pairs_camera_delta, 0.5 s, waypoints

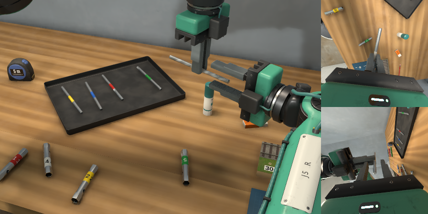R 113 -62 732, -75 -39 53, 0 80 60, 36. L 79 -84 748, -1 80 60, 66 -45 60, 7. Camera 624, 0 -80 -60

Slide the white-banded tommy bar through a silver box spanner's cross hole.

R: position x=+0 y=+0 z=-1 rotation rx=+0.2 ry=+0.0 rz=+0.0 grip=-36 | L: position x=+0 y=+0 z=+0 grip=-7
